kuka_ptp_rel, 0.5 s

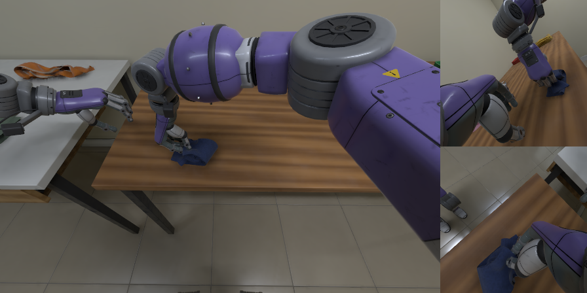R joints 124 -6 -106 67 99 -75 -27, 495 94 46, 9 -57 -82, -12 81 -58, 0, tips 20 46 121, 20 62 126, 3 53 124, -13 51 122. L joints 137 71 -125 88 -17 43 91, 540 284 96, 18 -33 -93, -45 81 -38, 39, tips 15 -20 124, 21 -74 126, 4 -74 126, -13 -75 122. Torso joints 342. Base. Head 0 52. Camera 185 0 435, 62 0 -78, 0 -100 0

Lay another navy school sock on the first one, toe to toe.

R: PTP_REL {A1 -3.18, A2 -1.66, A3 5.61, A4 -1.81, A5 -4.12, A6 -3.38, A7 -4.59}
